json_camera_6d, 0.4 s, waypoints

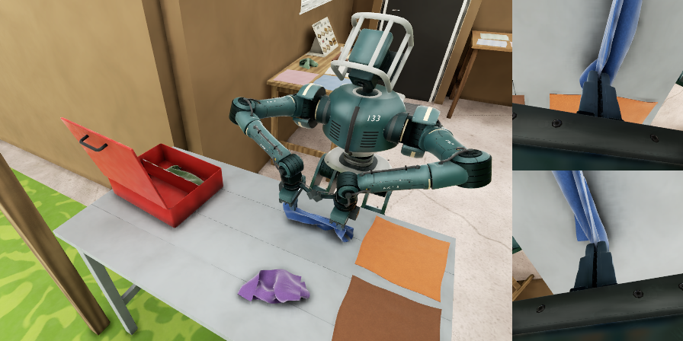R 135 129 1073, 12 69 71, -52 66 -54, 2. L 282 184 997, 11 68 72, 52 -66 54, 2. Base. Camera 833, -2 -80 -60
{"right": {"position": [0.135, 0.129, 1.073], "rotation": [0.844, 0.306, -0.441, -0.523, 0.657, -0.543], "gripper": 0.002}, "left": {"position": [0.282, 0.184, 0.997], "rotation": [-0.844, -0.319, 0.431, 0.524, -0.657, 0.542], "gripper": 0.002}, "base": [0.000, 0.000, 0.000]}

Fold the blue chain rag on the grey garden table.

{"right": {"position": [0.117, 0.171, 1.067], "rotation": [0.843, 0.307, -0.441, -0.502, 0.743, -0.443], "gripper": 0.000}, "left": {"position": [0.264, 0.226, 0.991], "rotation": [-0.845, -0.316, 0.430, 0.503, -0.741, 0.444], "gripper": 0.000}, "base": [0.000, 0.000, 0.000]}
